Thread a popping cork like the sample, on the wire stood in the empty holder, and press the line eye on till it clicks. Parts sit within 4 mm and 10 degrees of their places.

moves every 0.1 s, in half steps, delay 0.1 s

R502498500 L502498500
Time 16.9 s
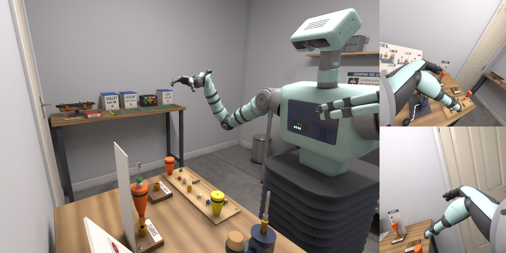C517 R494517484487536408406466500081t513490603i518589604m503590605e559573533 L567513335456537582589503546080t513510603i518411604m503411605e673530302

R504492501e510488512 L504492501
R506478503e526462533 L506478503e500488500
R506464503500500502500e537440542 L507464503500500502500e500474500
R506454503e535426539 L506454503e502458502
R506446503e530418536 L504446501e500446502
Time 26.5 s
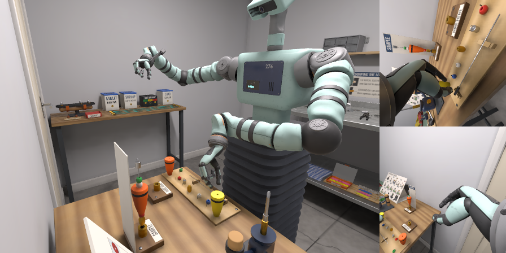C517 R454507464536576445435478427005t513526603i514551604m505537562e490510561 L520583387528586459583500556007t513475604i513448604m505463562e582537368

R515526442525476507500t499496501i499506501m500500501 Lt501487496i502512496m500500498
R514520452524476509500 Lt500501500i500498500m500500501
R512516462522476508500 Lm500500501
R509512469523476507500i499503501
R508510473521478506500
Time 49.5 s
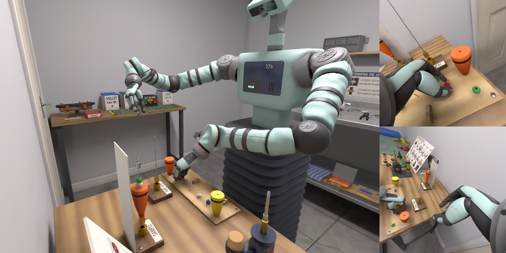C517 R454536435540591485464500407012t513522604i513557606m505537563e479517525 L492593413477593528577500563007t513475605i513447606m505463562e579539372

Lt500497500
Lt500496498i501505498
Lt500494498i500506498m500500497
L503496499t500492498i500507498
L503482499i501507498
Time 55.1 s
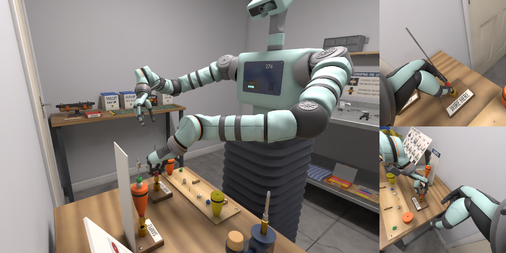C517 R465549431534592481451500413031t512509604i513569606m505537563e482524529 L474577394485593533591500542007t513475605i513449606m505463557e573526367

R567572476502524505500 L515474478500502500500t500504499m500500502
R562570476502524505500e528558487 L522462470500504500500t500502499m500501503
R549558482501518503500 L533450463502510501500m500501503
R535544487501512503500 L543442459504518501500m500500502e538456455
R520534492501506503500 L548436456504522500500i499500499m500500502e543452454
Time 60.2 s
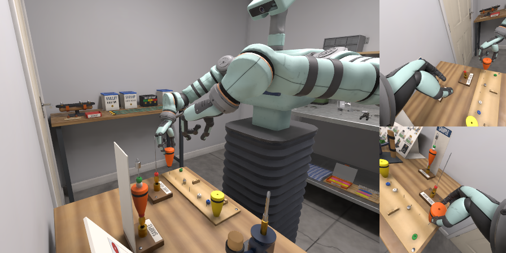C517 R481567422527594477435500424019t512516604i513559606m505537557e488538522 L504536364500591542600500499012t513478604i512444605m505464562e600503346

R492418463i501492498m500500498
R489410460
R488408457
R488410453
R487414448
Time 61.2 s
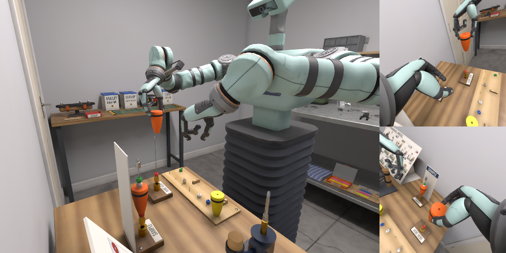C517 R474527397527594478435501424019t512516605i513559605m505537555e480512494 L504536364500591542600500499012t513478604i512444605m505464562e600503346

R498504493
R500508500
R499504502499502502500
L501496503
hold
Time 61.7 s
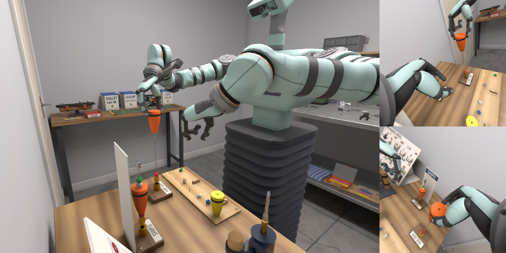C517 R473528395526594477435500424019t512516605i513559605m505537555e481513493 L504536364500591542600500499012t513478604i512444605m505464562e601503346

R503496503
hold
Rt501507499i500493499
hold
hold
hold
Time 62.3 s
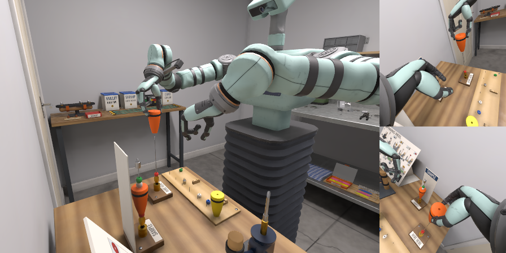C517 R474528395526594477435500424019t513516605i512559606m505537555e481513493 L504536364500591542600500499012t513478604i512444605m505464562e601503346

R499504502501500496500
R499510504502500494500
R501512503
R501514503
R501520503
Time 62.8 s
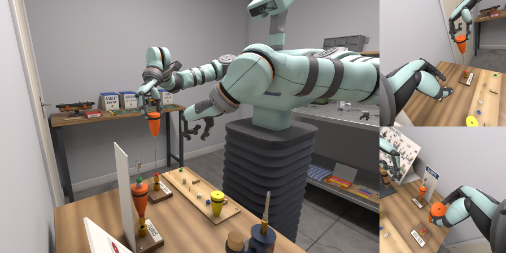C517 R473530395528593478435502424019t513516605i512559606m505537554e481514493 L504536364500591542600500499012t513478604i512444605m505464562e601503346

R503528503
R501544503
R501560503
R501566503
R500568504
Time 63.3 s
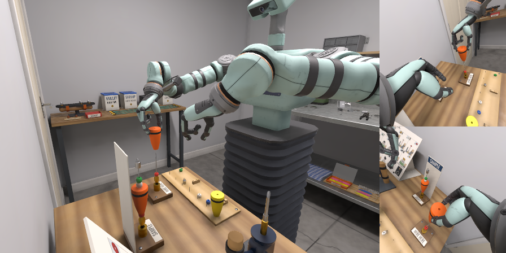C517 R473543395528593478435502424019t513516605i512559606m505537554e483520494 L504536364500591542600500499012t513478604i512444605m505464562e601503346

R500566504
R503560503
R503544503
R501528503
R501512503
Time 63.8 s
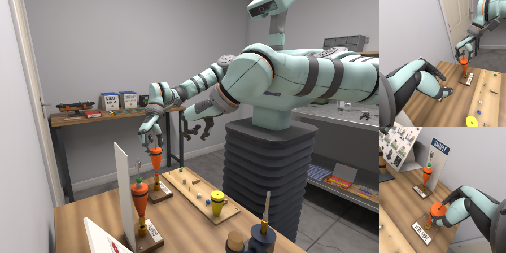C517 R473559395528593478435502424019t513516605i512559606m505537554e487529495 L504536364500591542600500499012t513478604i512444605m505464562e601503346

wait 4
Rt500508499
hold
R500496504
hold
hold
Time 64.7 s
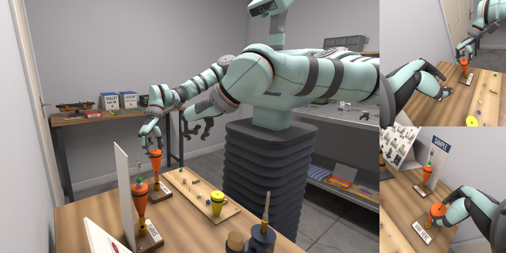C517 R473560395528593478435502424019t513516605i512559606m505537554e487530496 L504536364500591542600500499012t513478604i512444605m505464562e600503346

hold
R501498503t500504499i501496499 L503510510
Rt501500500i500499500 L505526515
R501500503t500499500i500501500 L506542524497500501500
Rt500498500i500502500 L508558531496500500500
R495492507t500498500i500502500 L508572535496500500500
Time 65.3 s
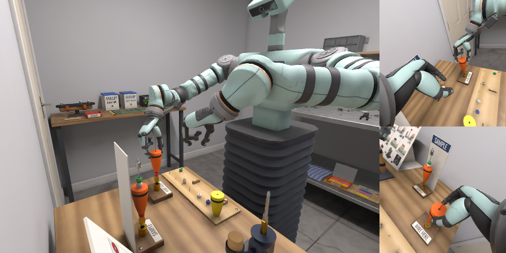C517 R473561395528593478435502424021t513515605i512561606m505537554e487530496 L505544367500591541600500499012t513478604i512444605m505464562e602508346

R489482513t500497500i500503500 L509580538496500500500
R478470519t500493500i500509500m500500503 L511582540494500500500
R470462529500498500500t500495500m500500505 L510582542
R471460545500492500500i501505500m500500505 L511582540496500500500
R474460559499486497500m500500505 L509578538496500500500
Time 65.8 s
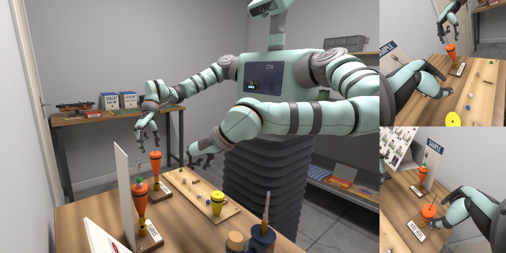C517 R468554400529593479436502423031t513509605i512569606m505537558e484526501 L507567377500593537600500499012t513478604i512444605m505464562e603519349

R475458572497482497500 L507568533496500499500
R475456578497478497500 L506554524496500499500
R476454583495476496500m500500501 L504538512
R476454581496476494500e494486551 L502524505
R478456575498478495500 L501512503
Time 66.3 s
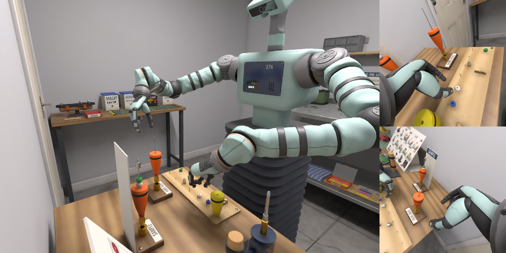C517 R461543420535592481451501413032t513509605i513570606m505537562e480522517 L509583383501594535600500499012t513478604i512444605m505464562e602527353

R479462569497480497500 L502504501
R485472552499484497500
R492480533499490497500
R496488516
R500496504500498500500
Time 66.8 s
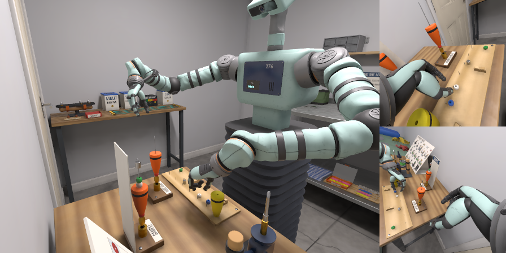C517 R456536434539591484464500407032t513509605i513570606m505536562e479519524 L509584383501594535600500499012t513478604i512444605m505464562e602527353

hold
hold
hold
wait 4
L502512507
L501526515
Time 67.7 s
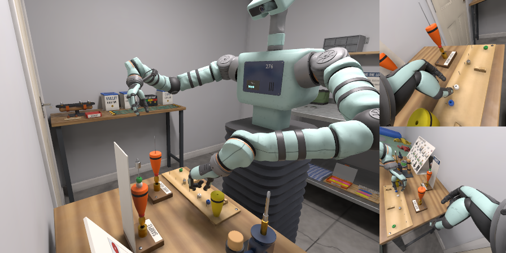C517 R456536434539591485465500406032t513509605i513570606m505536562e479519524 L508585383501594535600500499012t513478604i512444605m505464562e602528353

L501530520
L503526516
L502518511
L502512507
L503506503
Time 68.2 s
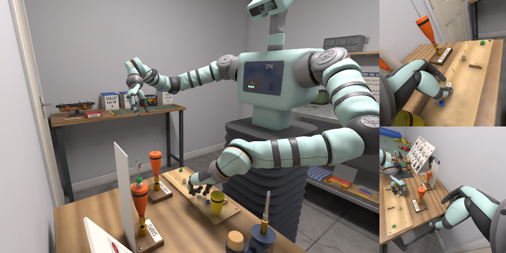C517 R456536434539591485465500406032t513509605i513570606m505536562e479519524 L508592387501594535600500499012t513478604i512444605m505464562e601532356

hold
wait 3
Lt499498500i500502500
L501498503t499495500i500504500
hold
L502498501t500496500i500504500
